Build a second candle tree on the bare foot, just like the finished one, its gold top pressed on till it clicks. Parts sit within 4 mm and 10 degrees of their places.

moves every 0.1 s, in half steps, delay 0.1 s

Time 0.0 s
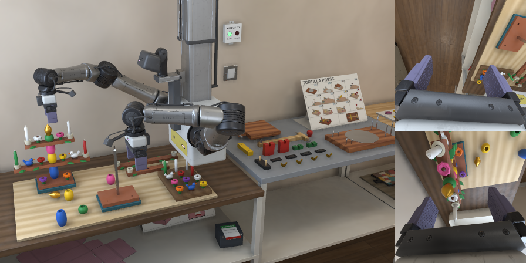C523 R344675693500600500540500408094e391644758 L448680597500600500460500592094e530640599

hold
R500496500 L500496500
R500486500e500486500 L500486500e500486500
R500472500e500472500 L500474500e500472500
R500460500e500460500 L500462500e500462500
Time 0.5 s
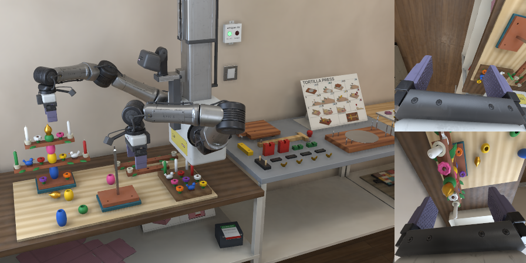C523 R344673693500600500540500408094e391643758 L448678597500600500460500592094e530639600

R500452500e503458497 L500452500e499456502
R500448500e502456494 L500446500e500454503
R500454500e500458497 L500452500e499456502
R500460500e500460500 L500458500e500458500
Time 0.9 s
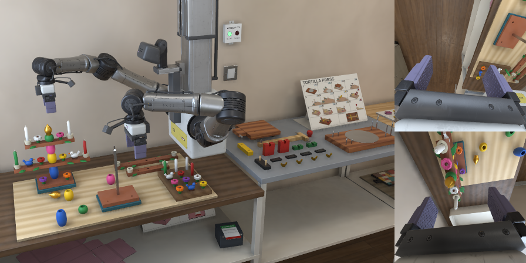C523 R344663693500600500540500408094e392635757 L448668597500600500460500592094e530630600

R500464500e499460502 L500464500e500460500
R500462500e500460500 L500462500e500460500
R500460500e500460500 L500460500e500460500
R500458500e500460500 L500458500e500460500
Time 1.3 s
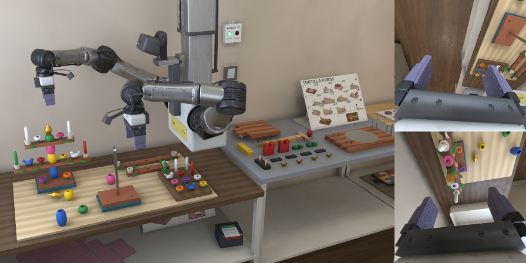C523 R344654693500600500540500408094e392626758 L448659597500600500460500592094e530621600

R500458500e500460500 L500460500e500460500
R500462500e500460500 L500462500e498462499
R500462500e500460500 L500462500e498462499
R500462500e500460500 L500462500e500460500
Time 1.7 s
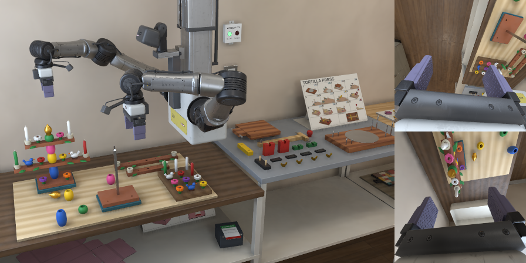C523 R344646693500600500540500408094e392617757 L448651597500600500460500592094e530613600

R500462500e500460500 L500462500e500460500
R500466500e497462503 L500468500e500462497
R500476500e496468505 L500478500e501470496
Re497484503
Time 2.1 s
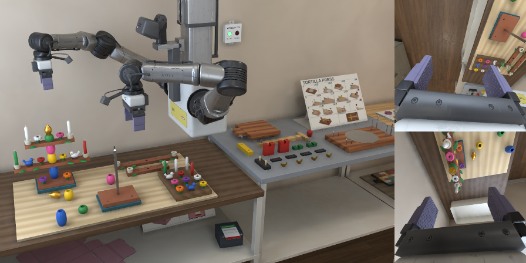C523 R344638693500600500540500408094e392609758 L448643597500600500460500592094e530604600

hold
hold
L500496500
hold
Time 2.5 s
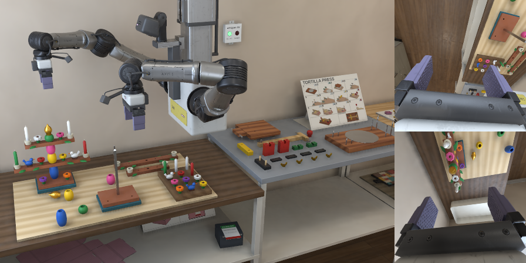C523 R344638693500600500540500408094e391607758 L448643597500600500460500592094e530603599

B500500501
L500500500 B499500505
B497500514
B494500524
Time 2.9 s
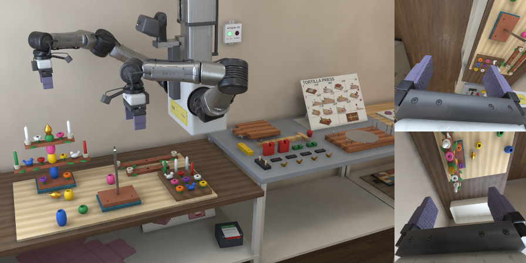C523 R344638692500600500541500409094e391607758 L450643597500600500459500591094e531603600

B492500533
B490500542
B488501550
B486502558
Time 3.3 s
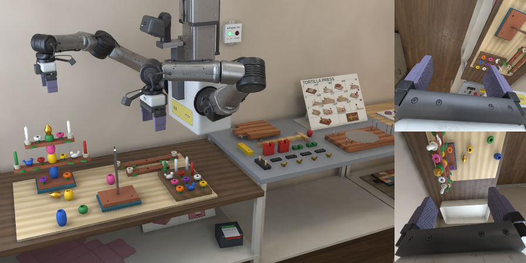C523 R353638677500600500550500413094e392607749 L468643594500600500450500586094e546603604

B485502564
B483503570
B482505575
B481506579
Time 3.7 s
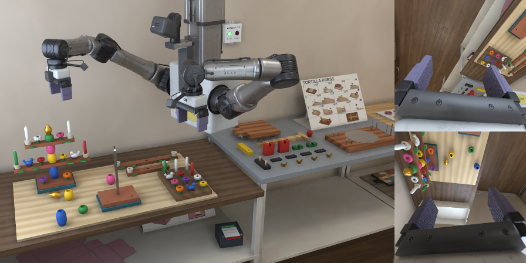C523 R373638652500600500566500425094e398607730 L502643592500600500434500575094e575603617

B480507582
B480509582
B481510583
B482510582
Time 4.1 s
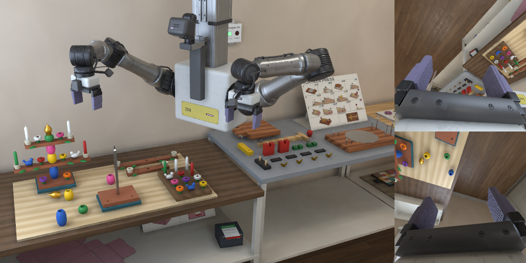C523 R406638625500600500582500443094e410607707 L545643598500600500418500557094e610603639

B483511580
B484512577
B486513573
B488512568
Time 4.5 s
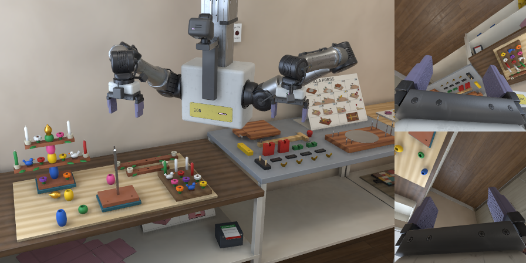C523 R445638605500600500593500464094e429607687 L586643612500600500407500536094e639603668

B490511562
B492510555
B493509547
B494507539
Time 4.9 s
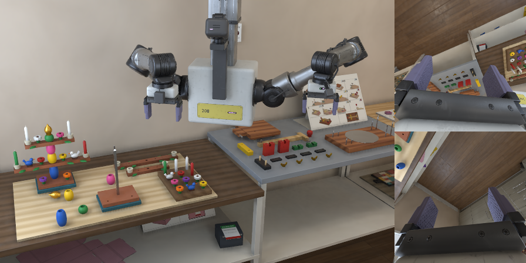C523 R476638595500600500598500481094e448607672 L614643627500600500402500519094e657603693

B496506530
B498504521
B499502511
hold
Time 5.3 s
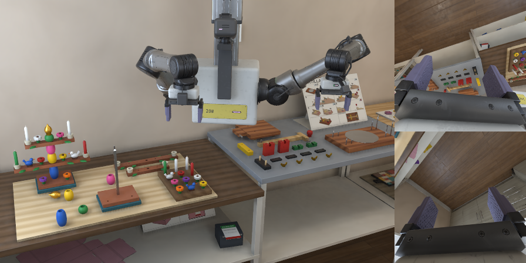C523 R491638592500600500599500489094e458607666 L626643635500600500401500511094e665603706

hold
hold
hold
hold
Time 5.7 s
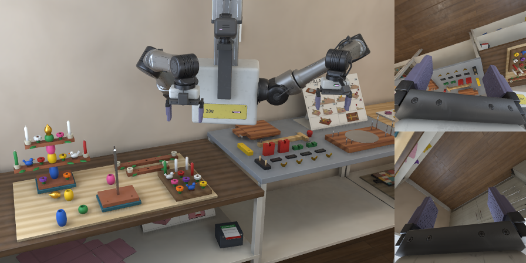C523 R491638592500600500599500489094e458607666 L626643635500600500401500511094e665603707

R482518506500500500464
R463536511503502500500
R439556518
R428568522503504500500
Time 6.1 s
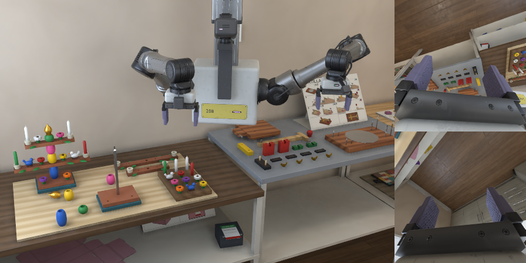C523 R486643594500600501599500488085e454607666 L626643635500600500401500511094e665603707

R421574524504504498500
R420576525506504499500e425522522
R419580527e429524524
R419580527503502500500e430528526
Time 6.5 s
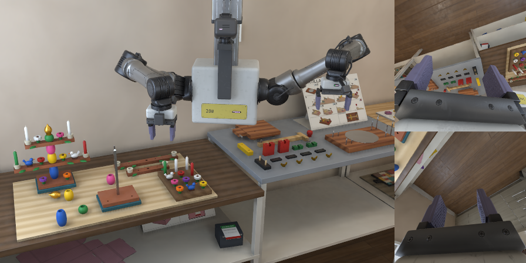C523 R469659599500600504599500486058e436612671 L626643635500600500401500511094e665603707

R419578530504502498500e430534526
R421576534504502498500e427548526
R423578535e428550532
R421580537503500500500e437544534
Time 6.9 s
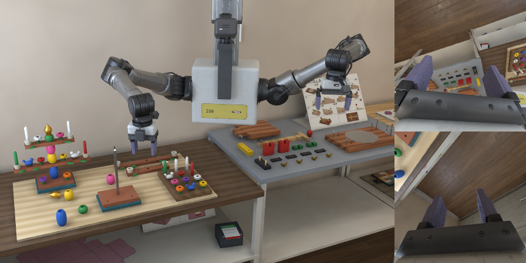C523 R452676605501600506599500484058e421619676 L626643635500600500401500511094e665603707

R423576538e441542534
R423578538503500500500e440558536
R423578538503500500500e446556538
R423578538
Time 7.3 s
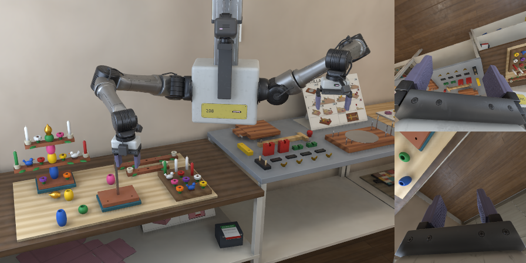C523 R436693613502600508599500484058e408630684 L626643635500600500401500511094e665602707

R423578538502500501500
R423578538502502501500e460550540
R422578539500506500500e460556542
R422576539497512500500
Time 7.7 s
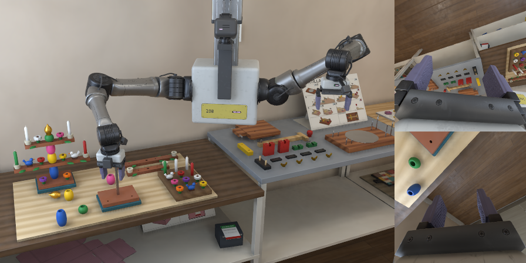C523 R419709621501600509599500484058e398640692 L626643635500600500401500511094e665603707

R422574542496516502500
R422574542496518502500
R422574542494520501500
R422576542493520502500
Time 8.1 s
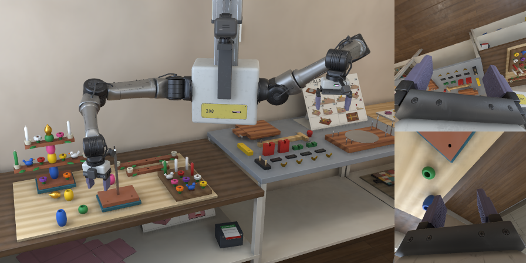C523 R403725630502600506596500472058e391649702 L626643635500600500401500511094e665602707

R425574542493520502500
R428568537493518502500
R439556530495516503500
R455542523497512503500
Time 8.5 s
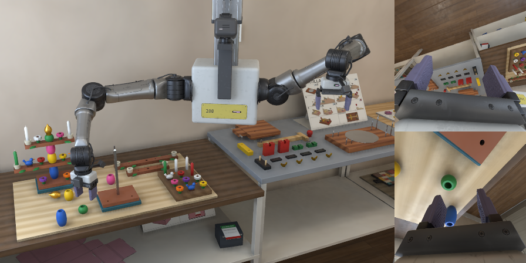C523 R387740639501600501591499459058e387656710 L626643635500600500401500511094e665602707

R476522514499506502500
hold
R500500500
hold
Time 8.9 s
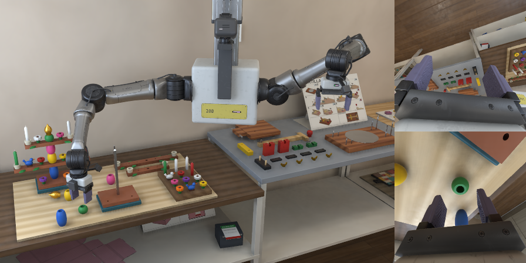C523 R382745641500600500589500455058e386659713 L626643635500600500401500511094e665602707

R501504498
R501514498
R502528501
R502542501
R502550501
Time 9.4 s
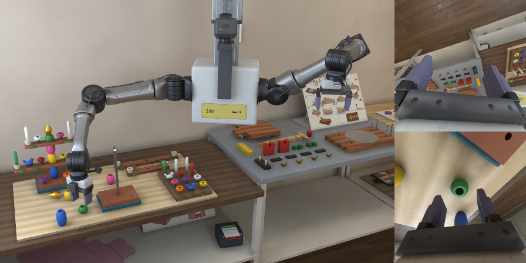C523 R382748641500600500589500455058e387660711 L626643635500600500401500511094e665602707

R502546501
R500538500500500500475
R499524502
R500512500
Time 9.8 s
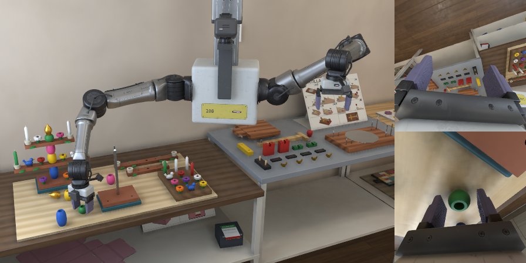C523 R383757641500600500589500455058e389664708 L626643635500600500401500511094e665602707

hold
hold
hold
hold
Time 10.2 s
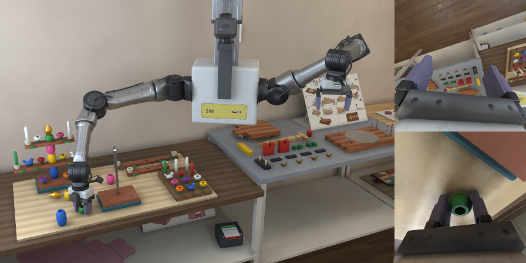C523 R383759641500600500589500455039e389665707 L626643635500600500401500511094e665602707

hold
hold
R498486499
R493474499500502500500
R474468497500510500500
